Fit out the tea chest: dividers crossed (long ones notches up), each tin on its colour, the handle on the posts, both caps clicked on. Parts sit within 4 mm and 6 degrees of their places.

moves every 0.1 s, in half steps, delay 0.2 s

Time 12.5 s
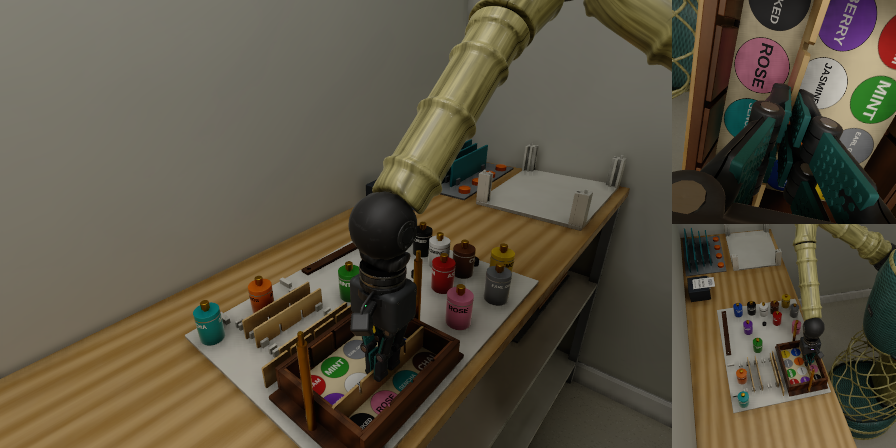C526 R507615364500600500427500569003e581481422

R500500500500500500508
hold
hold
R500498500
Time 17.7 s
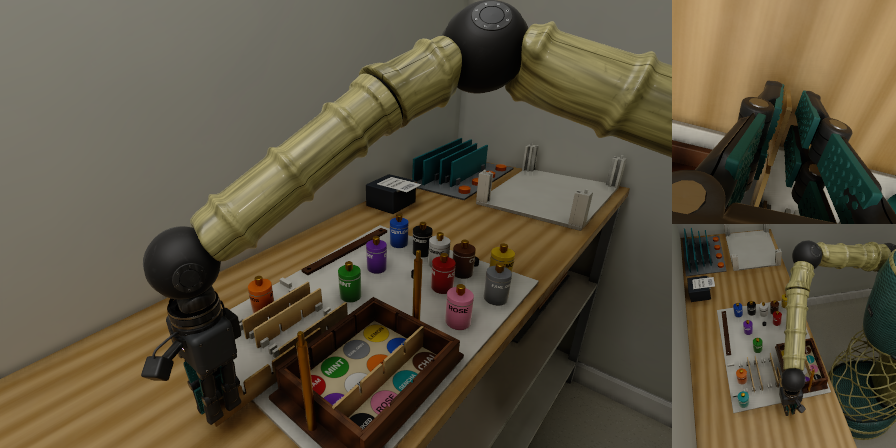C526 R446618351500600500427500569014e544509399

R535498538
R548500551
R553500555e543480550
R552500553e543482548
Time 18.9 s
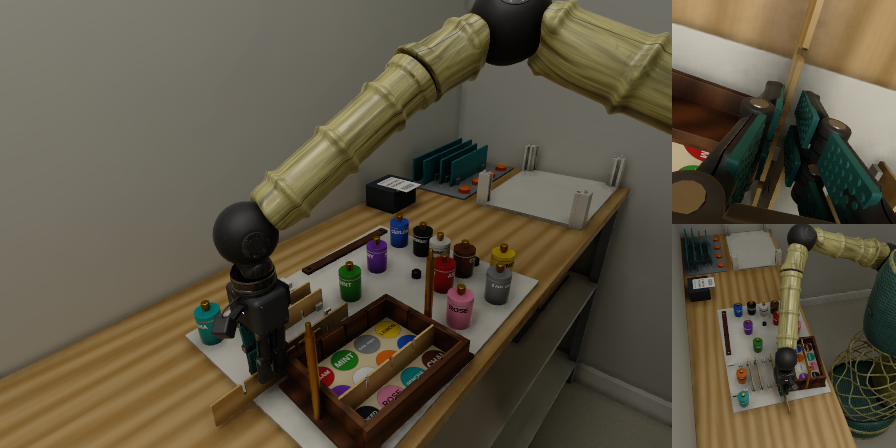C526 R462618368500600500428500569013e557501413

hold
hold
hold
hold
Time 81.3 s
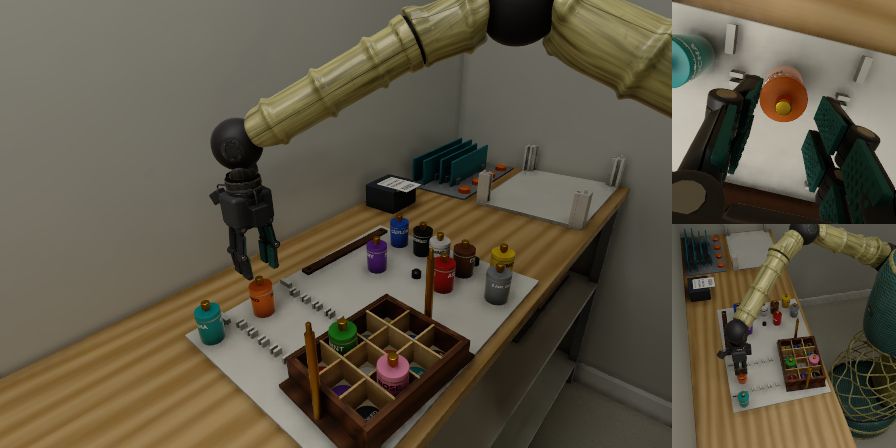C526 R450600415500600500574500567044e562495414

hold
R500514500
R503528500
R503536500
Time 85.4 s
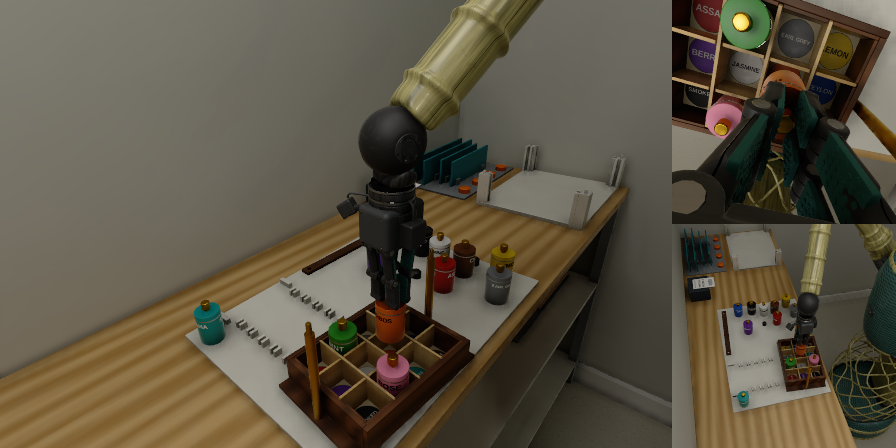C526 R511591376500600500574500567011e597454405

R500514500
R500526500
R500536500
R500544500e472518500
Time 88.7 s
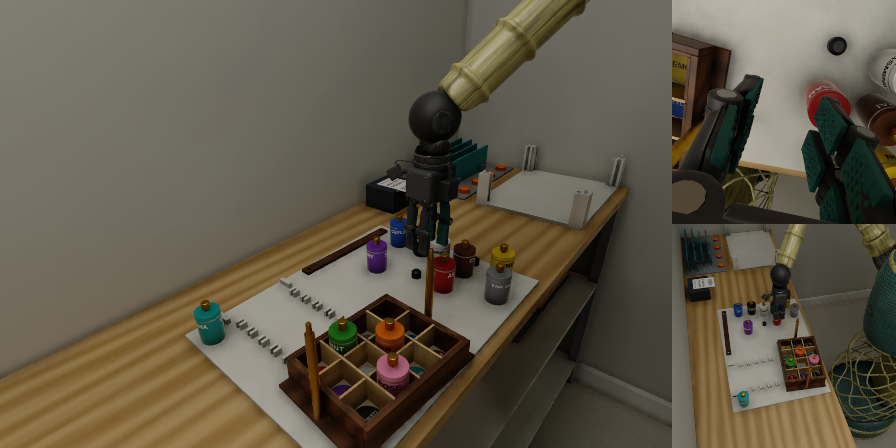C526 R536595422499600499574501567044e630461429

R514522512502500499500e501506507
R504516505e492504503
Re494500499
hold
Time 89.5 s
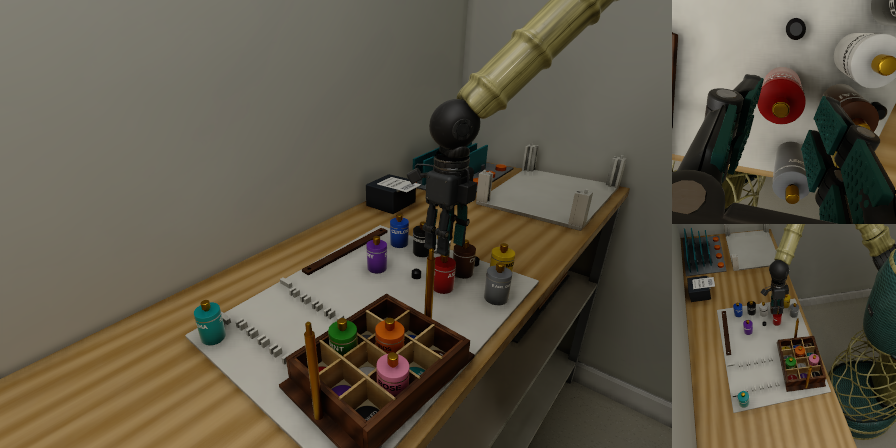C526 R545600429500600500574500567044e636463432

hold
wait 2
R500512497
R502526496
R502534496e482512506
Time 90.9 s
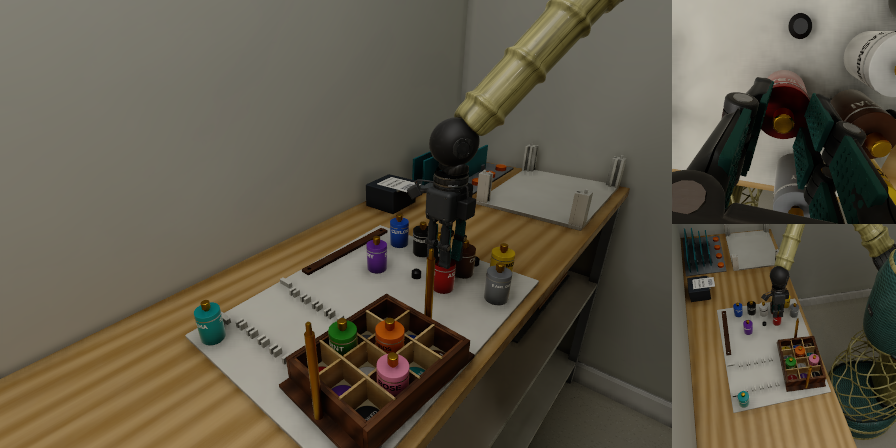C526 R545607428500600500574500567018e631466433

hold
R499496498
R499484498
R495470494
R484460482
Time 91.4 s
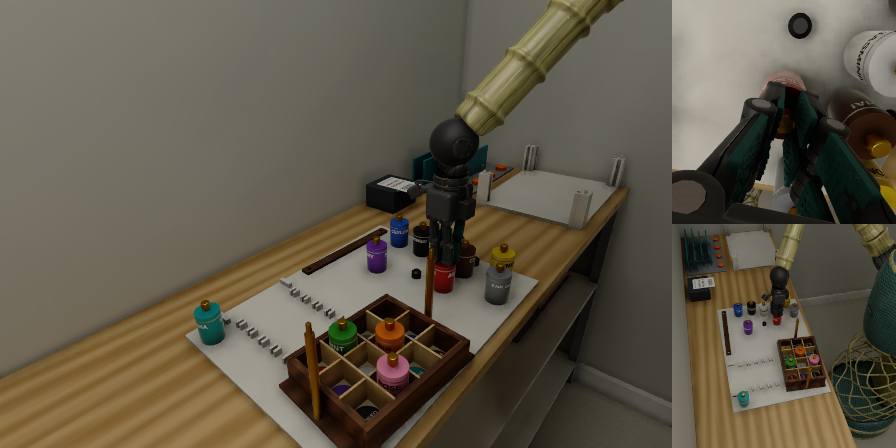C526 R545607428500600500574500567011e632465433

R467456468e489484480
R449460451e469484476
R436462439e452484472
R431464432e447484468
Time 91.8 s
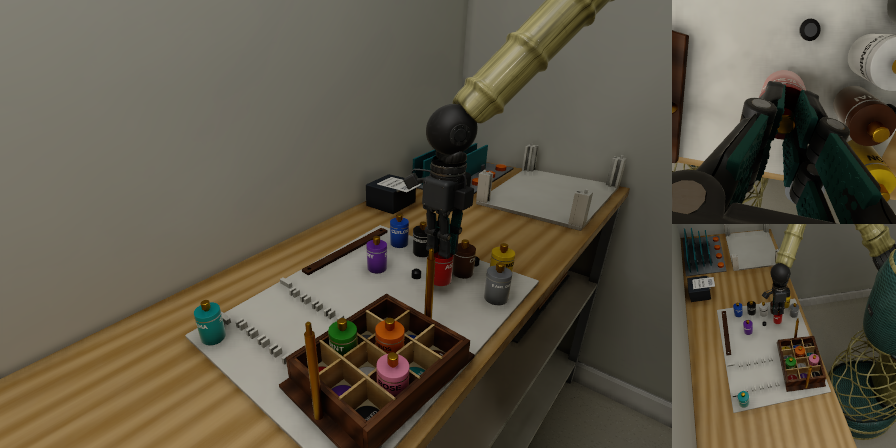C526 R540599424500600500574500567011e629461429

R430464431e445486467
R430464431e444486465
R430462431e446488464
R430464431e446490464
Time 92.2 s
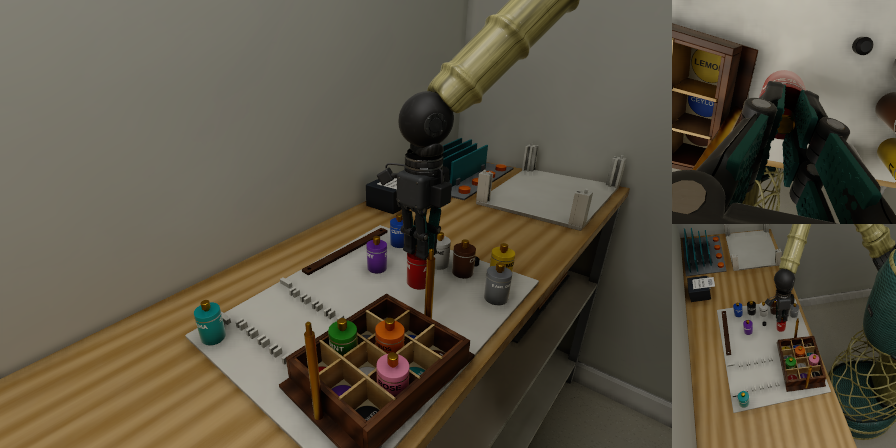C526 R527592411500600500574500567011e620459423

R430462431e447492463
R430462431e446494461
R430464431e446496461
R430464431e448498460
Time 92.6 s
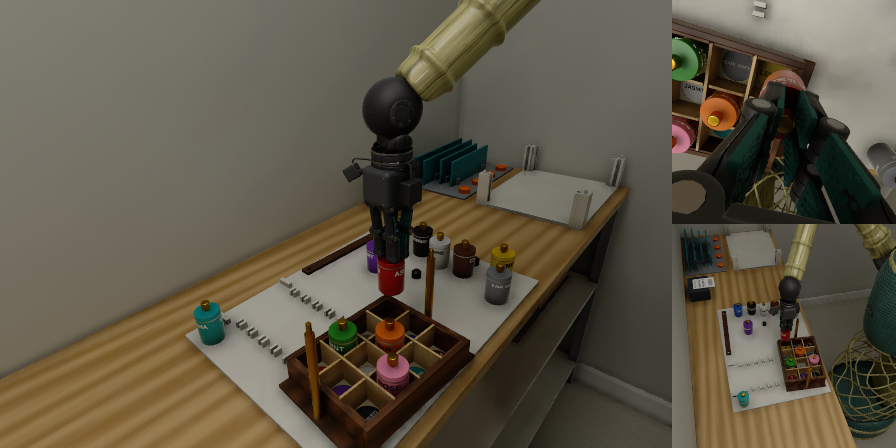C526 R510583395500600500574500567011e605456413

R430464431e446500458
R432470434e448502460
R437480437e446504461
R442506444e443514466
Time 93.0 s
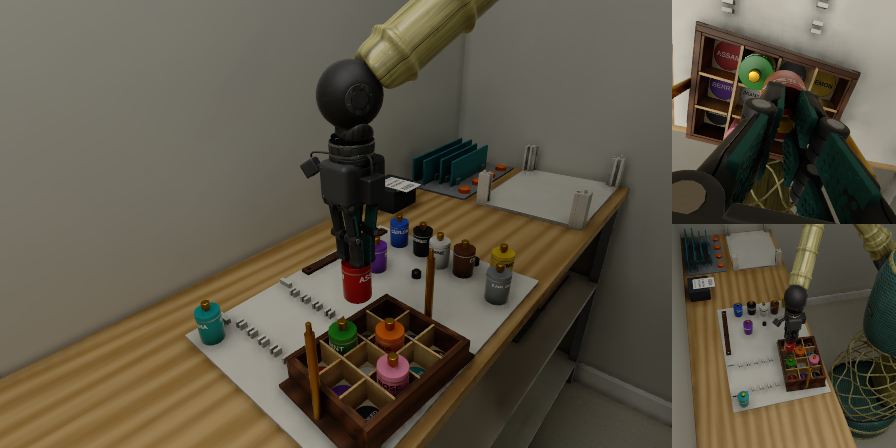C526 R495575380500600500574500567011e593456404

R449534451
R467562468
R483574485
R496566495e468526502
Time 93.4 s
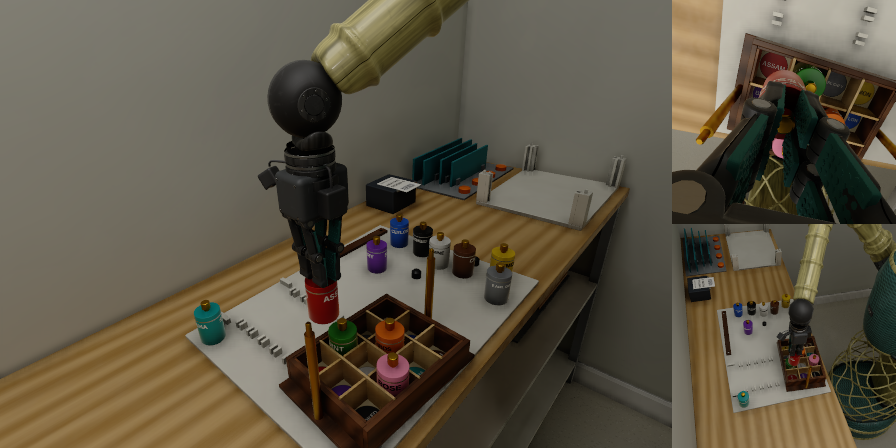C526 R484577370500600500574499567011e584458398

R500542500
R503522500
hold
hold
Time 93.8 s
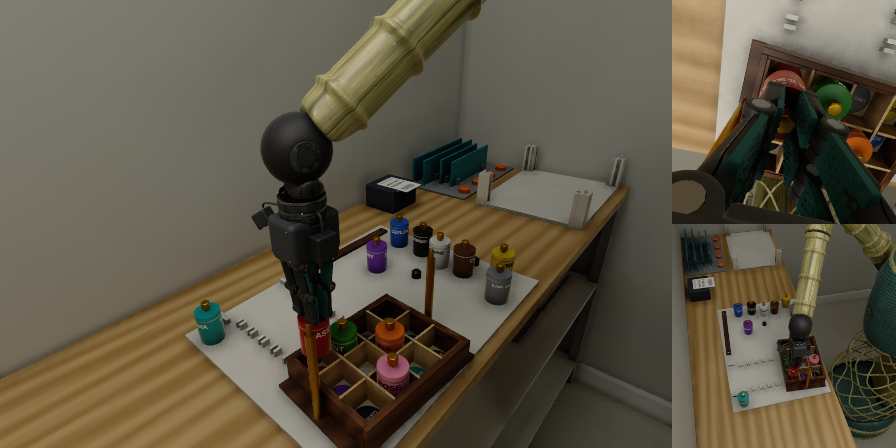C526 R482591368500600500574500567011e576464397

hold
hold
hold
R500506500
R500514503
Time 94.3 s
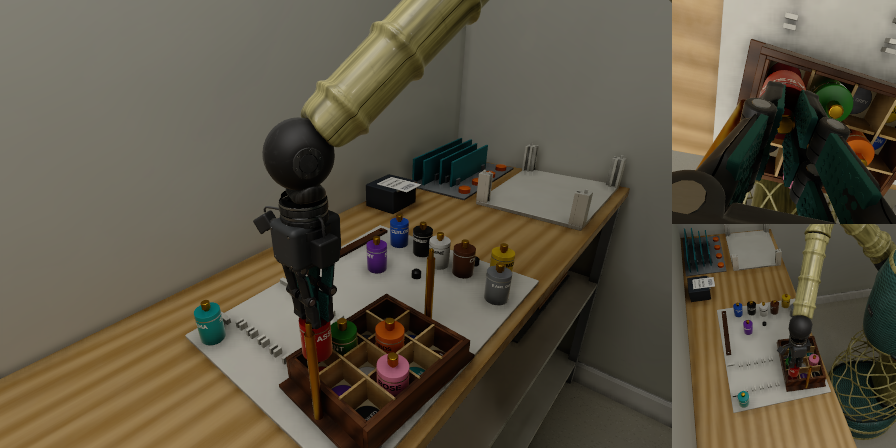C526 R482591368500600500574500567011e576464397

R500526503
R498536501
R500544500
R500546500e480522503
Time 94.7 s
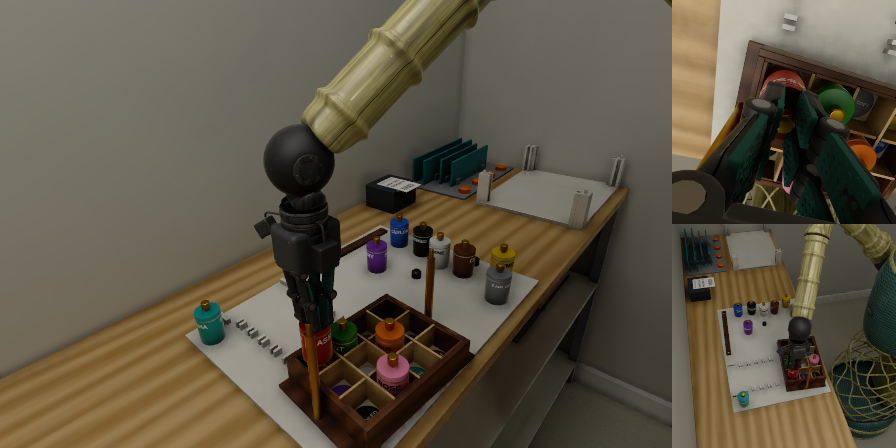C526 R482594368500600500574500567011e574465397

R502538499
R500526500
R500512500
hold
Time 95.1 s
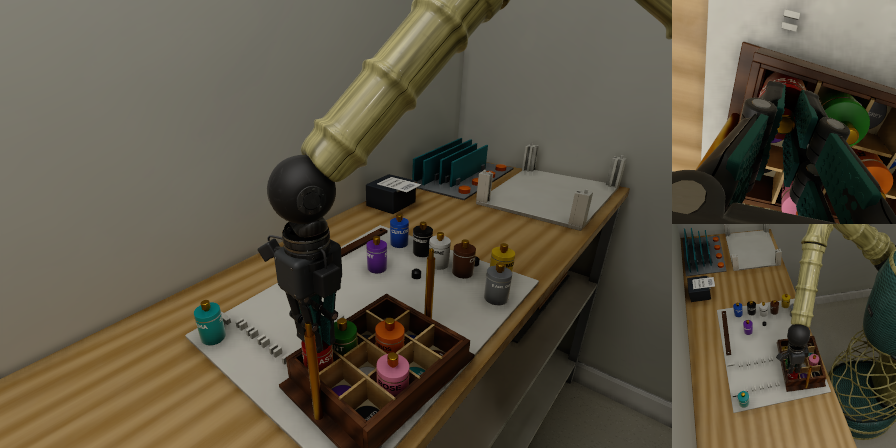C526 R482604368500600500574500567011e570469397

hold
hold
hold
hold
hold
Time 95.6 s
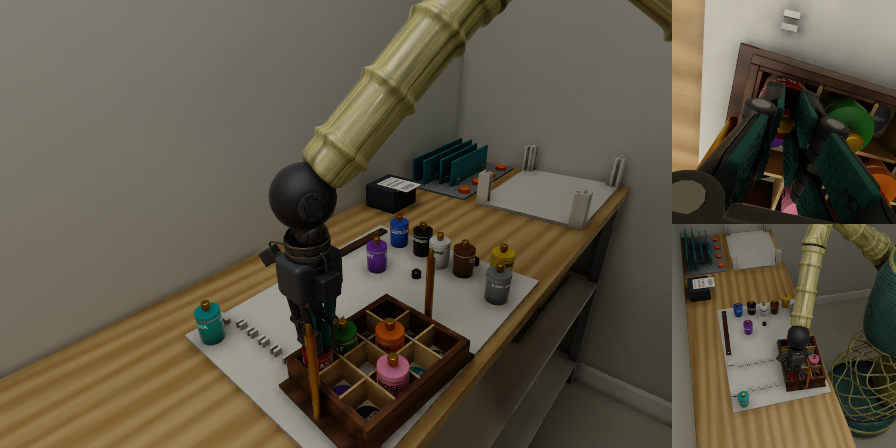C526 R482605368500600500574500567011e569470397

hold
R500502500500500500517
hold
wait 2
R502490499
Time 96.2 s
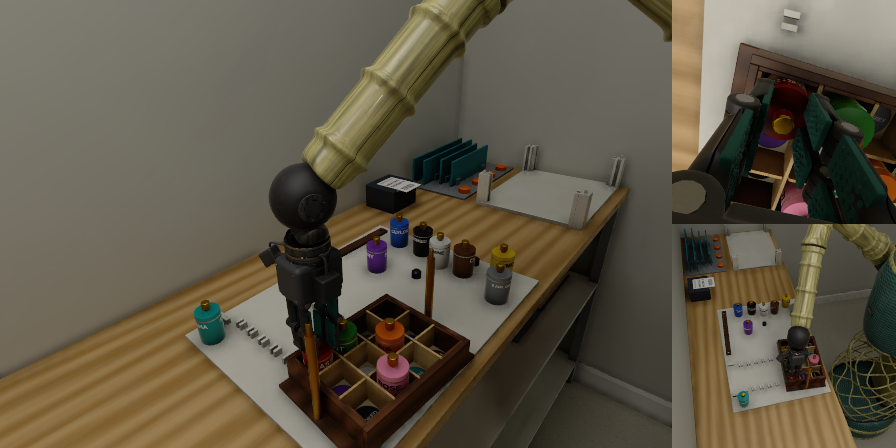C526 R482605368500600500574500567028e569470397

R500472500
R492454506
R477438513e517490509
R455446523500500500516e503506513
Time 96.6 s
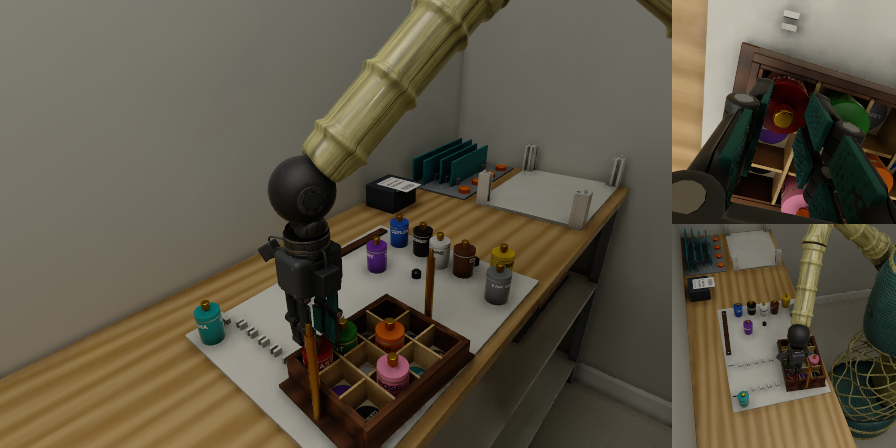C526 R482602368500600500574500567028e570468397

R433470535e480528513
R418494545e460546511
R407506551e449558510
R401510553e444566506
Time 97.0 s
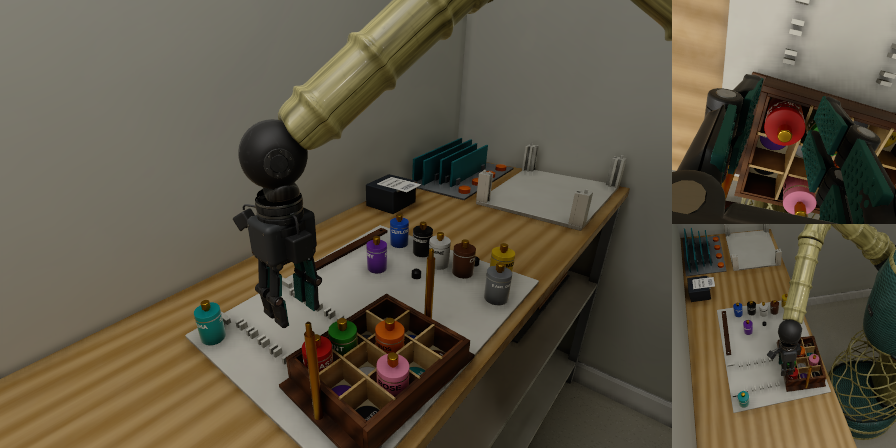C526 R469593376500600500574500567044e569472400

R401510553e443572502
R400512554
R401512555
R409510549
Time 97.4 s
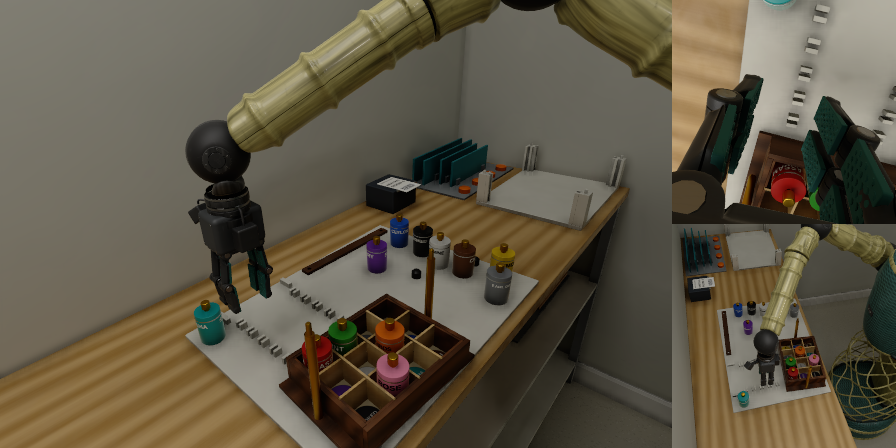C526 R447594387501600500574500567044e556488400

R423508541
R444512529e464560490
R470522516
R488522507
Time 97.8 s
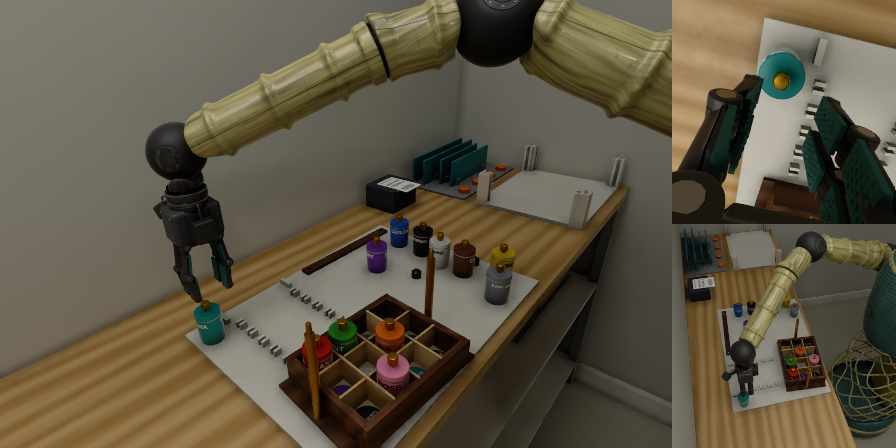C526 R432596396501600499574500567044e547500398

hold
hold
R500500500
hold
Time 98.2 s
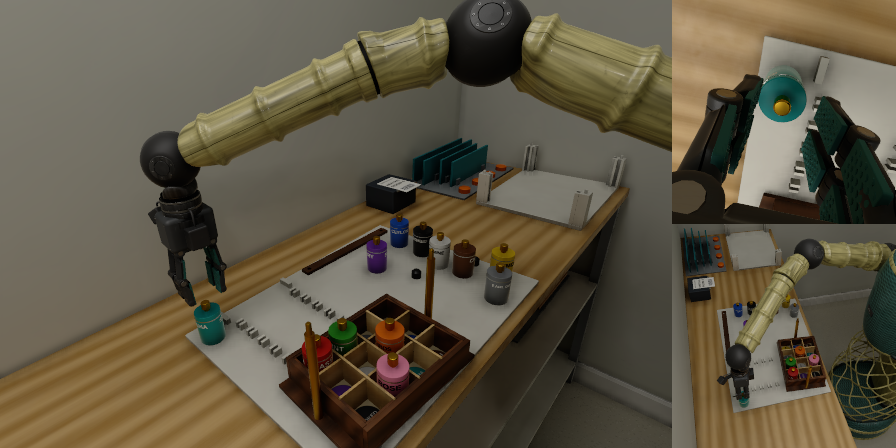C526 R429599397500600500574500567044e544506397

R500508500
R500520497
R500530497
R500536500
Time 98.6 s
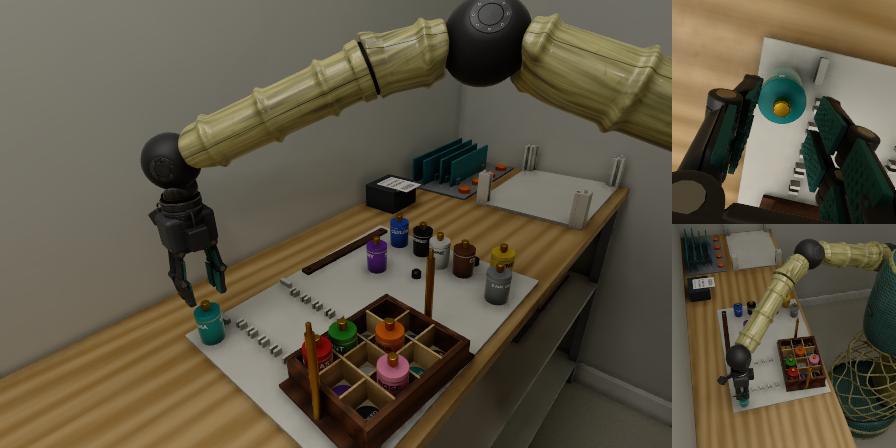C526 R429601397500600500574500567044e544507397

R500530500500500500485
R502516499
hold
R500500500
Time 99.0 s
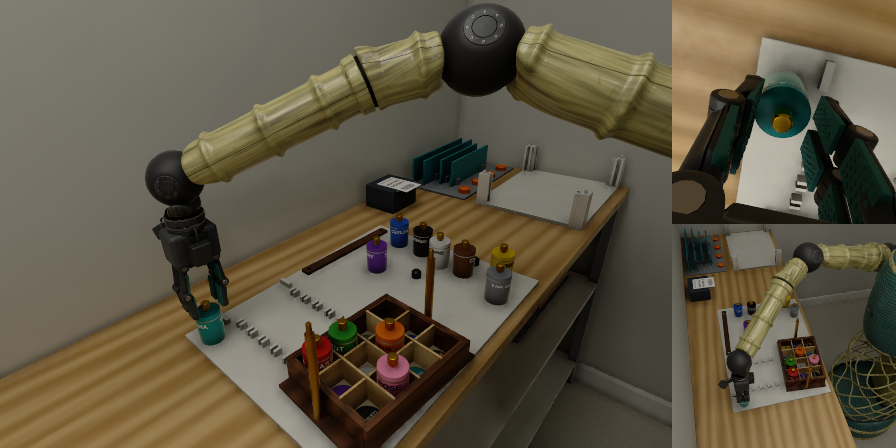C526 R429607397500600500574500567030e543510397

R500500500500500500471
hold
R500500500
hold
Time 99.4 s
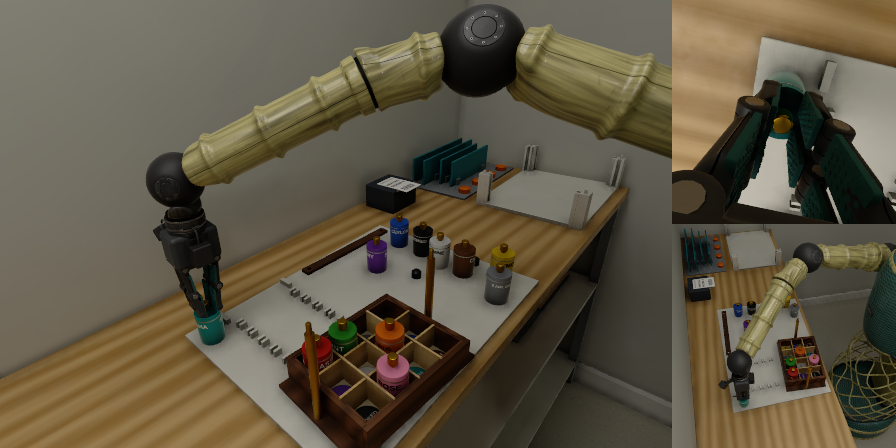C526 R429608397500600500574500567011e543510397

R500496500
R500482500
R504464499
R518438494e523456507
R538422487e538432513
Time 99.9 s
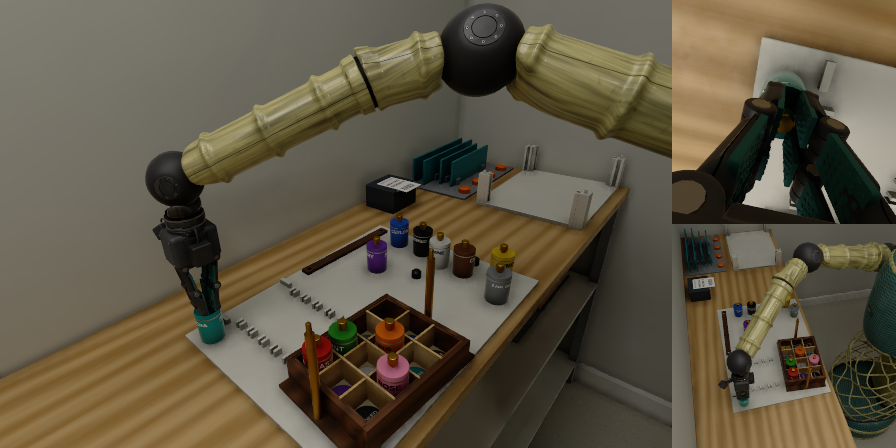C526 R429605397500600500574500567011e544507397

R565430479e554414516
R584450471e563410519
R595464465e571412518
R599468464e571418515
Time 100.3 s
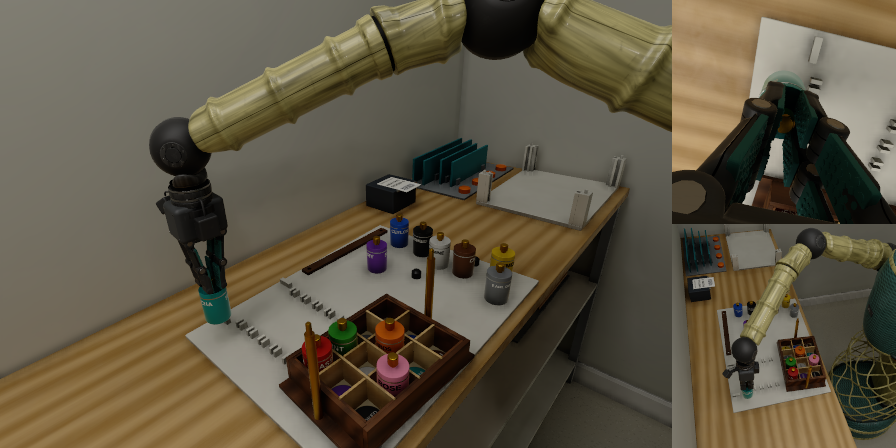C526 R439592394499600501574500567011e555490400

R604470464e573422511
R605470465e573426508
R605472465e573432506
R602470465e574436503
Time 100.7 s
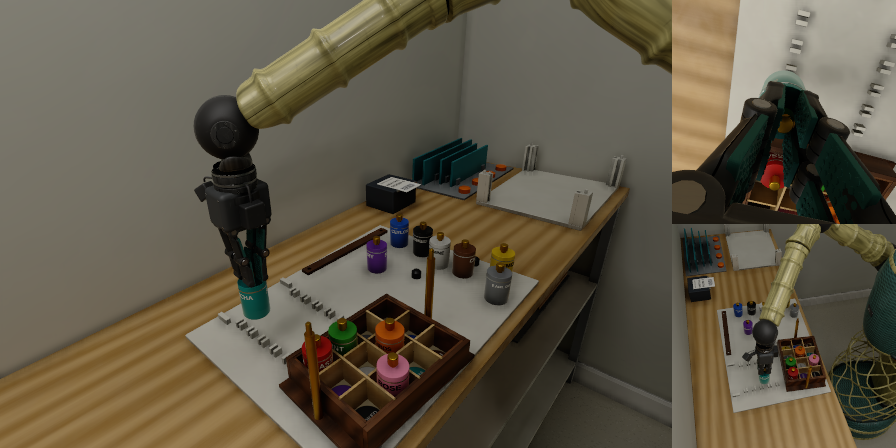C526 R461585386499600501574500567011e570473403

R604470464e576438499
R604470464e574442497
R602470465e576446496
R602470465e577450495
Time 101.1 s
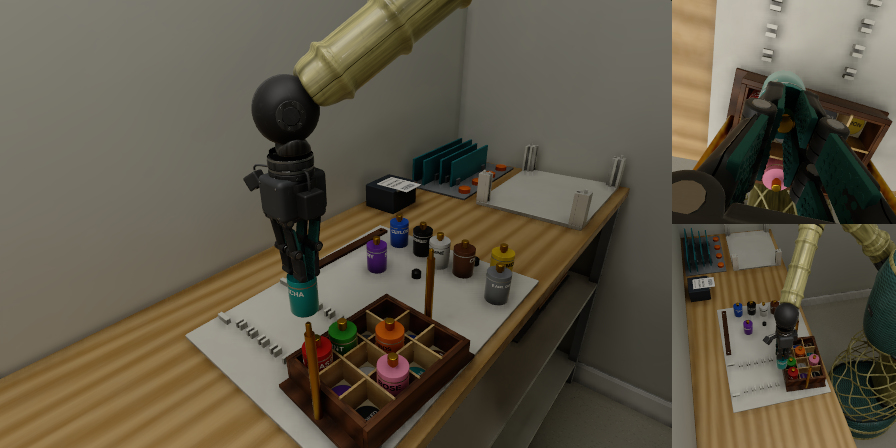C526 R483579379499600501574500567011e587459402

R602474465e577454495
R599480467e573460493
R590504469e558470492
R580532472e534482491
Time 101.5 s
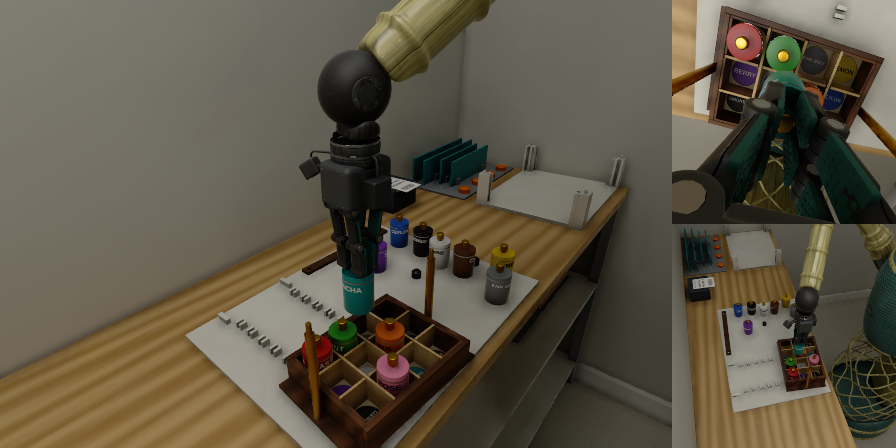C526 R502574372499600501574500567011e599450401

R555562479e495498494
R530580489e466510496
R512574496e458516495
R502548499e469512496
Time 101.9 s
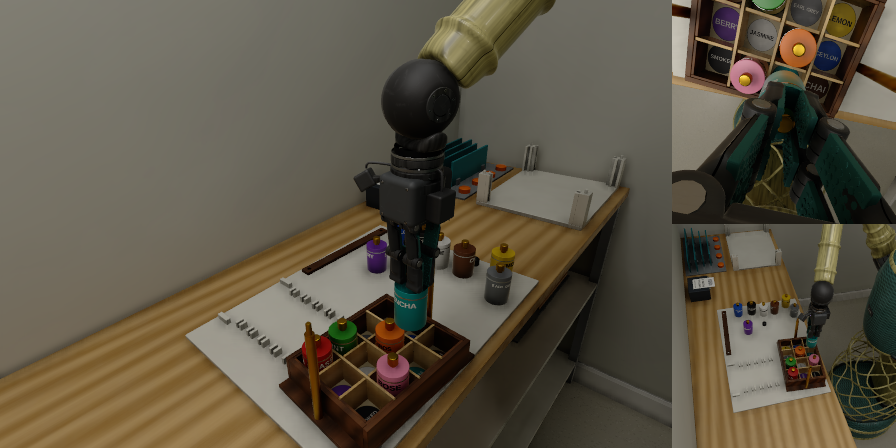C526 R519582366499600500574500567011e604447399

R502522499
hold
hold
hold
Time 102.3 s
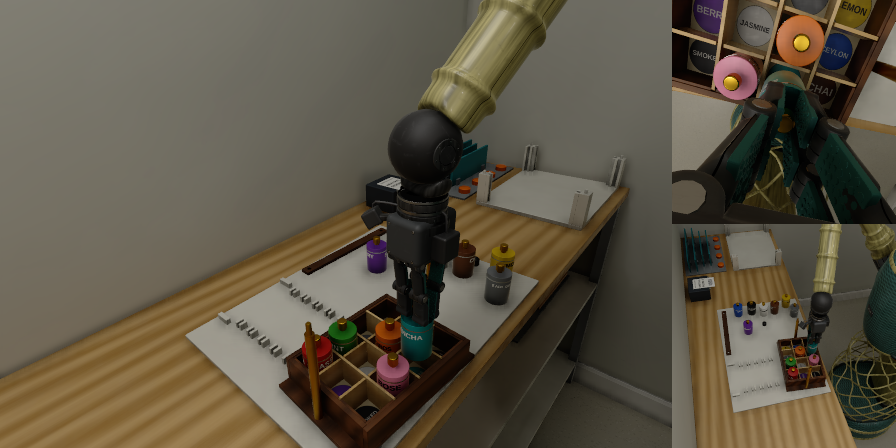C526 R520591366500600500574500567011e600449398

hold
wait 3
R500506500
R500514500
R500526500
